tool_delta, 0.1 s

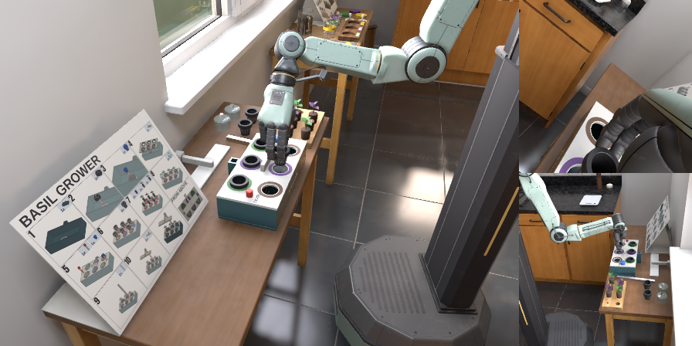R 52 588 886, 0 100 0, -32 0 -95, 42, tips 20 25 149, 30 86 150, 8 86 150, -14 52 67. Base. Camera 730, 0 60 80, 100 1 0

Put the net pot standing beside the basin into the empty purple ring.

R501500506499500500485t501510498i500496499m500495498r500500500 B500500500
